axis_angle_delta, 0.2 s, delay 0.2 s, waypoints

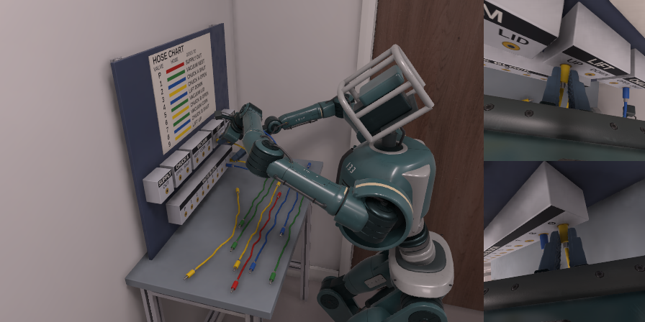R 605 -286 910, 67 39 -62, 0 -85 -53, 12. L 607 -158 1050, 69 -33 -65, -3 -90 43, 13. Base. Camera 69 1068 1618, 32 -84 -44, -94 -33 -5

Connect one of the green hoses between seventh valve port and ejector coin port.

right position: 0.0 -0.1 0.1; rotation: 0.83 0.16 -0.53 0.3; gripper: 2.2
left position: 0.0 0.1 0.1; rotation: 0.53 0.36 0.77 0.2; gripper: 2.3
base: 0.0 0.0 0.0
